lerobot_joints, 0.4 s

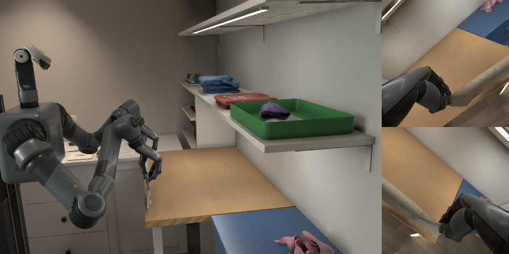R joints 35 30 -42 131 27 -115 67, 462 -53 988, -17 1 -98, 98 -3 -17, 0, tips 16 34 123, 24 48 124, 6 52 124, -13 48 121. L joints 19 46 -17 137 41 -106 47, 472 203 1001, -18 1 -98, -98 3 18, 0, tips 17 -38 123, 24 -53 124, 6 -49 125, -13 -48 120. Torso joints 657. Base. Camera 420 -1340 1463, 16 96 -22, 98 -17 -4
{"right_j1.pos": 34.6, "right_j2.pos": 29.6, "right_j3.pos": -42.0, "right_j4.pos": 131.3, "right_j5.pos": 27.0, "right_j6.pos": -114.5, "right_j7.pos": 66.6, "right_grip.pos": 0, "right_thumb_x.pos": 16.0, "right_thumb_y.pos": 34.4, "right_thumb_z.pos": 123.2, "right_index_x.pos": 23.6, "right_index_y.pos": 48.5, "right_index_z.pos": 124.3, "right_middle_x.pos": 5.6, "right_middle_y.pos": 52.2, "right_middle_z.pos": 124.3, "right_ring_x.pos": -12.6, "right_ring_y.pos": 47.6, "right_ring_z.pos": 121.0, "left_j1.pos": 19.0, "left_j2.pos": 46.2, "left_j3.pos": -16.8, "left_j4.pos": 137.3, "left_j5.pos": 41.0, "left_j6.pos": -106.4, "left_j7.pos": 47.0, "left_grip.pos": 0, "left_thumb_x.pos": 17.2, "left_thumb_y.pos": -38.5, "left_thumb_z.pos": 122.6, "left_index_x.pos": 24.0, "left_index_y.pos": -52.9, "left_index_z.pos": 124.3, "left_middle_x.pos": 5.6, "left_middle_y.pos": -48.7, "left_middle_z.pos": 125.3, "left_ring_x.pos": -12.6, "left_ring_y.pos": -47.8, "left_ring_z.pos": 120.5, "t1.pos": 656.9, "forward.pos": 0.0, "left.pos": 0.0, "turn_left.pos": 0.0}

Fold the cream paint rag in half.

{"right_j1.pos": 36.3, "right_j2.pos": 35.6, "right_j3.pos": -45.2, "right_j4.pos": 135.9, "right_j5.pos": 35.7, "right_j6.pos": -114.6, "right_j7.pos": 74.6, "right_grip.pos": 0, "right_thumb_x.pos": 21.0, "right_thumb_y.pos": 65.1, "right_thumb_z.pos": 109.9, "right_index_x.pos": 21.6, "right_index_y.pos": 29.6, "right_index_z.pos": 115.3, "right_middle_x.pos": 5.6, "right_middle_y.pos": 43.5, "right_middle_z.pos": 120.0, "right_ring_x.pos": -12.8, "right_ring_y.pos": 47.5, "right_ring_z.pos": 121.0, "left_j1.pos": 17.3, "left_j2.pos": 54.0, "left_j3.pos": -17.8, "left_j4.pos": 141.6, "left_j5.pos": 48.4, "left_j6.pos": -104.5, "left_j7.pos": 53.1, "left_grip.pos": 0, "left_thumb_x.pos": 21.2, "left_thumb_y.pos": -66.4, "left_thumb_z.pos": 109.6, "left_index_x.pos": 23.0, "left_index_y.pos": -36.9, "left_index_z.pos": 117.0, "left_middle_x.pos": 5.6, "left_middle_y.pos": -37.7, "left_middle_z.pos": 119.2, "left_ring_x.pos": -12.8, "left_ring_y.pos": -47.9, "left_ring_z.pos": 120.5, "t1.pos": 656.4, "forward.pos": -0.2, "left.pos": 0.0, "turn_left.pos": 0.0}
